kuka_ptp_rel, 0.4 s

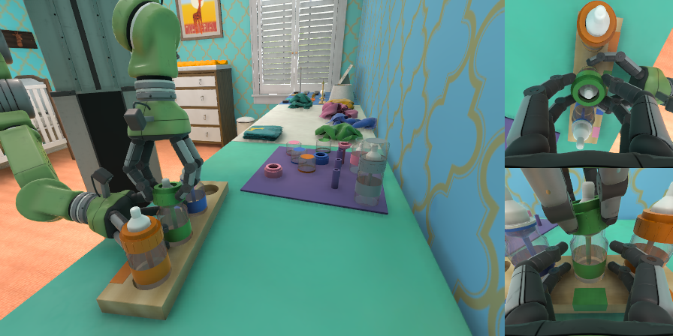R joints -23 -7 35 35 -80 46 134, 527 150 58, 51 85 -14, 86 -51 0, 61, tips 18 -38 146, 18 39 146, -18 39 146, -18 -38 146. L joints -3 -23 81 42 39 -110 104, 529 157 126, 17 -8 -98, -42 -91 0, 35, tips 18 25 146, 18 -26 146, -18 -26 146, -18 25 146. Torso joints 718. Base. Camera 925 160 322, -85 33 -40, 38 92 -5

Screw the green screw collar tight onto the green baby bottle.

R: PTP_REL {A1 -0.05, A2 -0.18, A3 0.13, A4 0.12, A5 0.00, A6 -0.07, A7 0.05}
R: GRIP(61.7)
L: PTP_REL {A1 -1.95, A2 11.90, A3 -2.89, A4 -12.33, A5 1.26, A6 -8.77, A7 6.31}
L: GRIP(20.4)
